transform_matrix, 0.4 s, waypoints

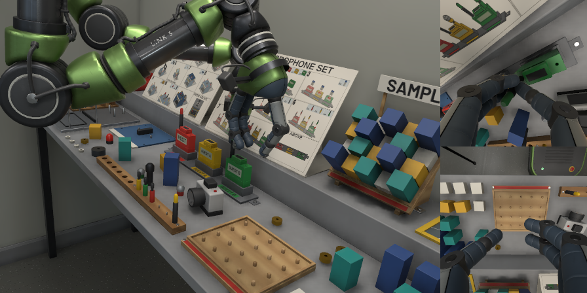R 328 -398 271, 1 0 -100, -10 99 0, 29, tips 0 -23 145, 12 22 146, -12 22 146. L 545 -103 138, 19 26 -95, -57 -76 -33, 0, tips 0 10 145, 12 -1 143, -12 -12 147. Base. Camera -111 -848 501, 59 73 -36, 79 -60 8
right matrix: -0.995 -0.101 0.006 0.328 -0.101 0.995 0.001 -0.398 -0.006 0.000 -1.000 0.271; gripper: 0.029; thumb: 0.000 -0.023 0.145; index: 0.012 0.022 0.146; middle: -0.012 0.022 0.146
left matrix: 0.802 -0.565 0.194 0.545 -0.598 -0.758 0.261 -0.103 0.000 -0.326 -0.946 0.138; gripper: 0.000; thumb: 0.000 0.010 0.145; index: 0.012 -0.001 0.143; middle: -0.012 -0.012 0.147
base: 0.000 0.000 0.000

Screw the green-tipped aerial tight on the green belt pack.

right thumb: 0.000 -0.024 0.145; index: 0.012 0.023 0.146; middle: -0.012 0.022 0.147
left matrix: -0.138 -0.939 0.315 0.539 -0.990 0.133 -0.037 -0.104 -0.007 -0.318 -0.948 0.138; thumb: 0.000 0.001 0.141; middle: -0.012 0.000 0.143
